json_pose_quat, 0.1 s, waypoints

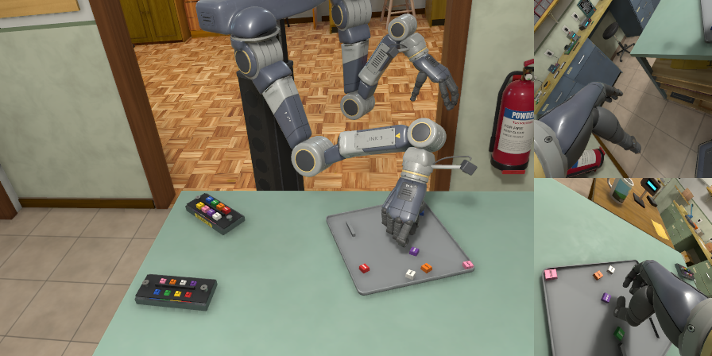R 572 -288 48, 0 -1 -100, 12 -99 1, 10, tips 17 29 106, 18 64 108, 6 43 74, -10 40 66, -21 39 60. L 371 201 137, 0 0 -100, -100 0 0, 96, tips 15 12 123, 21 -106 124, 4 -106 125, -13 -107 122, -28 -104 102. Base. Camera 940 -1014 775, -62 56 -55, 72 68 -12
{"right": {"position": [0.572, -0.288, 0.048], "rotation": [0.004, 0.998, 0.062, -0.003], "gripper": 0.010, "thumb": [0.017, 0.029, 0.106], "index": [0.018, 0.064, 0.108], "middle": [0.006, 0.043, 0.074], "ring": [-0.010, 0.040, 0.066], "little": [-0.021, 0.039, 0.060]}, "left": {"position": [0.371, 0.201, 0.137], "rotation": [0.000, -0.707, 0.707, 0.001], "gripper": 0.096, "thumb": [0.015, 0.012, 0.123], "index": [0.021, -0.106, 0.124], "middle": [0.004, -0.106, 0.125], "ring": [-0.013, -0.107, 0.122], "little": [-0.028, -0.104, 0.102]}, "base": [0.000, 0.000, 0.000]}

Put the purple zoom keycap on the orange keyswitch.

{"right": {"position": [0.582, -0.278, 0.028], "rotation": [0.002, 0.998, 0.066, 0.000], "index": [0.017, 0.065, 0.108], "ring": [-0.010, 0.041, 0.065], "little": [-0.021, 0.039, 0.058]}, "left": {"position": [0.371, 0.200, 0.138]}}
